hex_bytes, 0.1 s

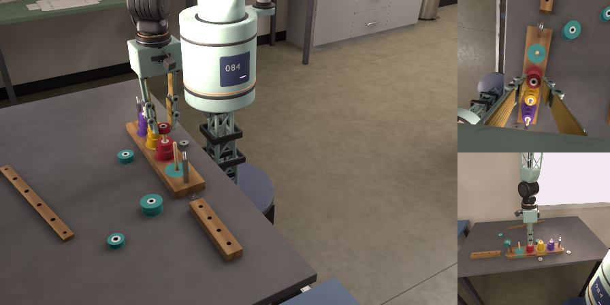R -194 631 1100, 0 100 0, -88 0 -48, 39. Base. Camera 1574, -1 56 83, 100 1 0

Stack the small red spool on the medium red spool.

80080087F800800800FFF800800800
